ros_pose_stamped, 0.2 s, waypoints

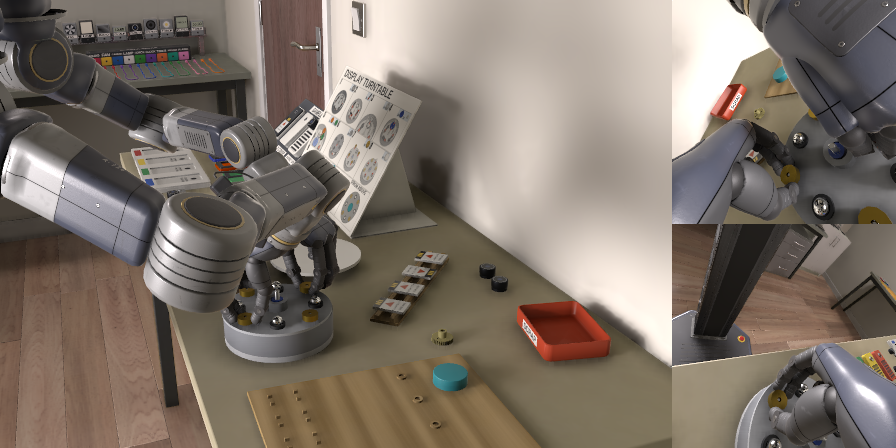R 375 -36 65, 0 0 -100, -80 60 0, 16, tips 15 31 123, 24 63 125, 6 62 124, -10 40 63, -21 39 57. L 474 51 64, 0 0 -100, -73 68 0, 15, tips 15 -32 123, 23 -63 125, 6 -61 124, -10 -40 63, -21 -39 57. Base. Camera 344 -1062 596, 15 92 -36, 99 -17 -2
right_pose: {position: {x: 0.3750, y: -0.0358, z: 0.0649}, orientation: {x: -0.449, y: 0.894, z: -0.002, w: 0.000}}
right_gripper: {position: 0.0165}
right_thumb: {thumb_x: 0.0148, thumb_y: 0.0311, thumb_z: 0.1234}
right_index: {index_x: 0.0239, index_y: 0.0634, index_z: 0.1246}
right_middle: {middle_x: 0.0064, middle_y: 0.0618, middle_z: 0.1239}
right_ring: {ring_x: -0.0102, ring_y: 0.0402, ring_z: 0.0633}
right_little: {little_x: -0.0212, little_y: 0.0392, little_z: 0.0570}
left_pose: {position: {x: 0.4745, y: 0.0506, z: 0.0635}, orientation: {x: 0.399, y: -0.917, z: -0.002, w: 0.000}}
left_gripper: {position: 0.0148}
left_thumb: {thumb_x: 0.0151, thumb_y: -0.0323, thumb_z: 0.1235}
left_index: {index_x: 0.0231, index_y: -0.0634, index_z: 0.1250}
left_middle: {middle_x: 0.0062, middle_y: -0.0606, middle_z: 0.1239}
left_ring: {ring_x: -0.0096, ring_y: -0.0401, ring_z: 0.0634}
left_little: {little_x: -0.0208, little_y: -0.0389, little_z: 0.0569}
base: {forward: 0.0000, left: 0.0000, turn_left: 0.000}

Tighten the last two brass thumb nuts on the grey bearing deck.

right_pose: {position: {x: 0.3741, y: -0.0364, z: 0.0652}, orientation: {x: -0.287, y: 0.958, z: -0.002, w: -0.001}}
right_gripper: {position: 0.0018}
right_thumb: {thumb_x: 0.0168, thumb_y: 0.0440, thumb_z: 0.1195}
right_index: {index_x: 0.0228, index_y: 0.0569, index_z: 0.1230}
right_middle: {middle_x: 0.0064, middle_y: 0.0581, middle_z: 0.1221}
right_ring: {ring_x: -0.0102, ring_y: 0.0403, ring_z: 0.0614}
right_little: {little_x: -0.0203, little_y: 0.0402, little_z: 0.0543}
left_pose: {position: {x: 0.4746, y: 0.0504, z: 0.0644}, orientation: {x: 0.234, y: -0.972, z: -0.003, w: 0.000}}
left_gripper: {position: 0.0003}
left_thumb: {thumb_x: 0.0171, thumb_y: -0.0458, thumb_z: 0.1195}
left_index: {index_x: 0.0222, index_y: -0.0550, index_z: 0.1225}
left_middle: {middle_x: 0.0062, middle_y: -0.0562, middle_z: 0.1225}
left_ring: {ring_x: -0.0096, ring_y: -0.0402, ring_z: 0.0611}
left_little: {little_x: -0.0203, little_y: -0.0390, little_z: 0.0544}
base: {forward: -0.0001, left: 0.0005, turn_left: 0.000}
